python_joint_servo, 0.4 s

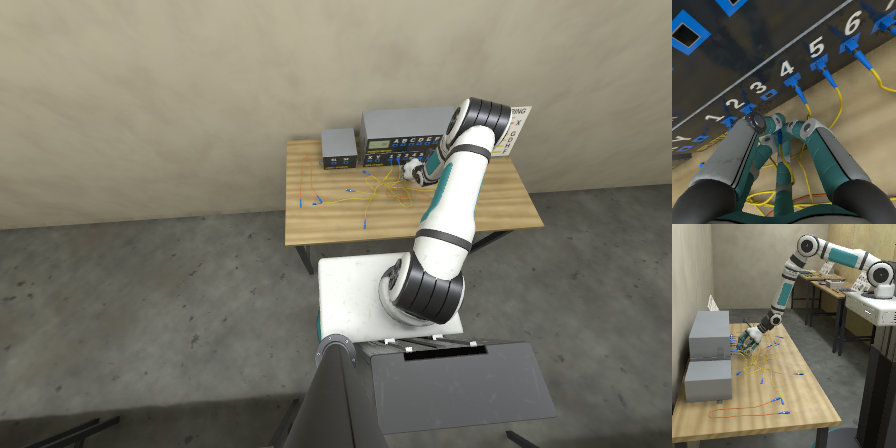R joints 26 67 96 147 32 7, 692 -230 52, 73 -4 -68, -68 -6 -73, 24, tips 0 -11 147, 2 4 141, 14 20 147, -15 20 147, -6 7 144. Torso joints 867. Base. Camera 3 181 950, 41 -3 -91, -8 -100 0
arm.servo_j([0.458, 1.161, 1.673, 2.559, 0.552, 0.128])
arm.gripper.move(0.024)
arm.move_thumb(0.000, -0.011, 0.147)
arm.move_index(0.002, 0.004, 0.141)
arm.move_middle(0.014, 0.020, 0.147)
arm.move_ring(-0.015, 0.020, 0.147)
arm.move_little(-0.006, 0.007, 0.144)
torso.move(0.867)
base.move(0.000, 0.000, 0.000)

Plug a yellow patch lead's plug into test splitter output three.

arm.servo_j([0.464, 1.133, 1.689, 2.505, 0.506, 0.137])
arm.gripper.move(0.009)
arm.move_thumb(0.000, 0.002, 0.140)
arm.move_index(-0.003, 0.000, 0.139)
arm.move_ring(-0.014, 0.020, 0.148)
arm.move_little(0.001, 0.000, 0.142)
